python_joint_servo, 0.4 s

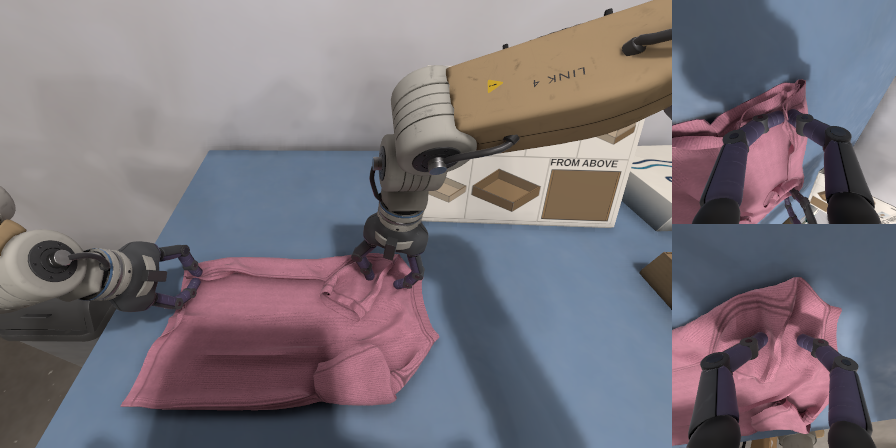R joints 121 -1 -123 91 -55 26 -68, 406 -84 819, 0 0 -100, -35 -94 0, 33, tips 0 -27 146, 0 23 147. L joints 111 55 -113 139 -58 -30 -17, 402 244 824, 53 -21 -82, 84 -1 54, 0, tips 0 10 145, 0 -6 144. Torso joints 373. Base. Head 0 45. Camera 117 2 1244, 70 0 -71, 0 -100 0
right.servo_j([2.116, -0.012, -2.155, 1.590, -0.968, 0.461, -1.183])
right.gripper.move(0.033)
right.move_thumb(0.000, -0.027, 0.146)
right.move_index(0.000, 0.023, 0.147)
left.servo_j([1.937, 0.954, -1.967, 2.430, -1.019, -0.522, -0.289])
left.gripper.move(0.000)
left.move_thumb(0.000, 0.010, 0.145)
left.move_index(0.000, -0.006, 0.144)
torso.move(0.373)
base.move(0.000, 0.000, 0.000)
head.move(0.002, 0.786)

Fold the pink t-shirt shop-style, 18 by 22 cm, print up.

right.servo_j([2.115, -0.007, -2.157, 1.598, -0.968, 0.458, -1.183])
right.gripper.move(0.034)
right.move_thumb(0.000, -0.028, 0.145)
right.move_index(0.000, 0.019, 0.146)
left.move_thumb(0.000, -0.003, 0.139)
left.move_index(0.000, 0.009, 0.137)
